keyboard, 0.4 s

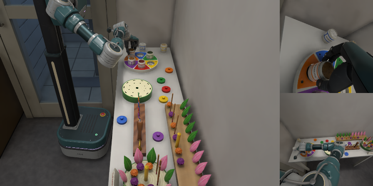R -45 764 1355, 10 99 -6, 48 0 88, 42, tips 15 17 124, 24 73 125, 6 74 126, -10 42 56, -22 42 51. Base. Camera 841, 1 64 77, 100 -2 0

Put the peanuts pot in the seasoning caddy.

> f8 w1 x15
